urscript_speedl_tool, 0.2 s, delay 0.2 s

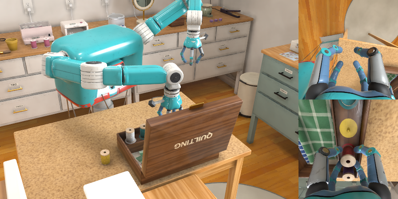R 88 711 1054, 1 100 0, 33 0 94, 42, tips 0 -27 123, 27 0 123, 0 28 124, -27 0 123. L 208 601 1424, 0 100 0, 99 0 -15, 42, tips 0 27 123, 28 0 124, 0 -28 123, -28 0 124. Base. Camera 794, 0 50 87, 100 0 0

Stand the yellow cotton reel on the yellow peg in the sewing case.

speedl(in_tool([0.072, -0.090, -0.152, 0.00, 0.00, 0.00]), a=5) # right
rq_move(127) # right
set_thumb([0.000, 0.000, 0.000]) # right
set_index([0.000, 0.000, 0.000]) # right
set_middle([0.000, 0.000, 0.000]) # right
set_ring([0.000, 0.000, 0.000]) # right
speedl(in_tool([0.000, 0.000, 0.000, 0.00, 0.00, 0.00]), a=5) # left
rq_move(170) # left
set_thumb([0.000, 0.000, 0.000]) # left
set_index([0.000, 0.000, 0.000]) # left
set_middle([0.000, 0.000, 0.000]) # left
set_ring([0.000, 0.000, 0.000]) # left
set_base([0.000, 0.000, 0.00])
